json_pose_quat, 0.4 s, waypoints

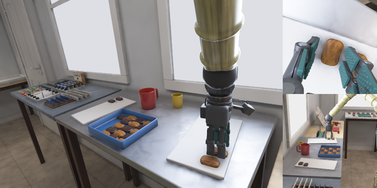R 667 -533 38, 1 1 -100, -99 -16 -1, 50. Base. Camera 194 -710 391, 67 68 -32, 68 -73 -12
{"arm": {"position": [0.667, -0.533, 0.038], "rotation": [0.008, -0.763, 0.646, -0.001], "gripper": 0.050}, "base": [0.000, 0.000, 0.000]}

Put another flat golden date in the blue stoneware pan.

{"arm": {"position": [0.660, -0.534, 0.038]}}
